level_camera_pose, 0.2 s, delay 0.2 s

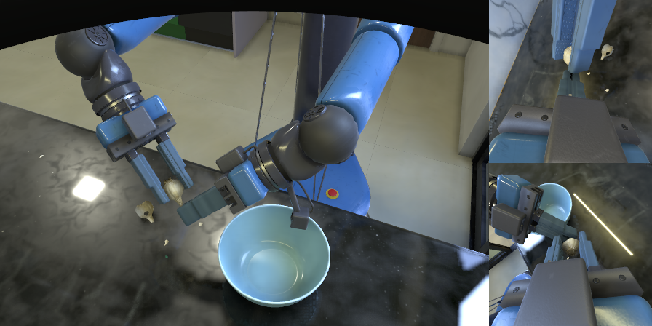R -105 428 351, 51 65 -56, -78 7 -63, 30. L -82 460 332, -83 53 -16, 20 55 81, 3. Camera 1422, -1 73 68, 100 1 0
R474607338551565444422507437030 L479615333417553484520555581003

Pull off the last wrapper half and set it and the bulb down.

R475605337551564443422507437017 L479616334417553485521555581000
